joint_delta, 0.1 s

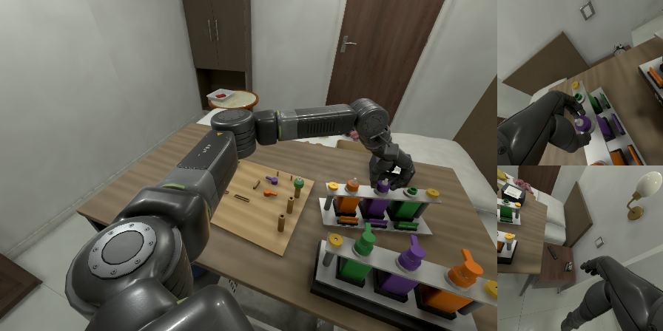R joints 15 119 15 121 108 -67 38, 364 -335 1191, 0 0 -100, 100 0 0, 96, tips 15 -12 123, 21 106 124, 4 106 125, -13 107 122, -28 104 102. L joints 89 43 -83 79 89 -58 -3, 602 196 984, -1 0 -100, -78 62 1, 32, tips 15 -23 125, 24 -70 126, 6 -70 126, -10 -43 58, -22 -42 52. Torso joints 293. Base. Head 54 37. Camera 61 70 1396, 44 65 -62, 81 -59 -3

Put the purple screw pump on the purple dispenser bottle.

R502501502498503498498500t500500500 L528501458580317471857504t500502500i500499500m500498500r500500500l500500499 T498 B500500500
